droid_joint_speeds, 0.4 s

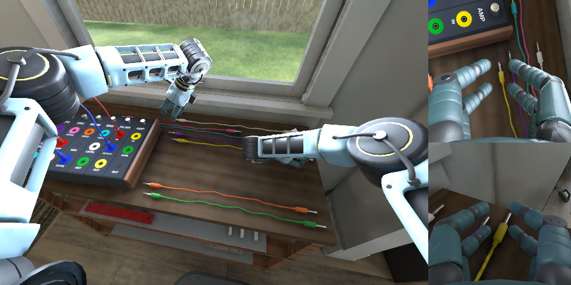R joints 92 3 -136 71 -119 99 51, 576 -231 42, 38 -85 -36, -91 -41 0, 25, tips 19 -21 131, 19 21 131, -19 20 131, -19 -21 131. L joints 106 26 -111 74 -95 97 33, 580 240 155, 9 45 -89, 98 -20 0, 21, tips 19 19 131, 19 -19 131, -19 -18 131, -19 19 131. Torso joints 598. Base. Camera 133 15 536, 65 12 -75, 18 -98 0

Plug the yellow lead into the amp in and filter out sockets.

[-0.07, 0.00, 0.03, -0.07, -0.06, 0.01, -0.01, 0.78, 0.000, 0.000, 0.000, 0.000, 0.000, 0.000, 0.000, 0.000, 0.000, 0.000, 0.000, 0.000, 0.00, 0.00, 0.00, 0.00, 0.00, 0.00, 0.00, 0.81, 0.000, 0.000, 0.000, 0.000, 0.000, 0.000, 0.000, 0.000, 0.000, 0.000, 0.000, 0.000, 0.000, 0.000, 0.000, 0.000]
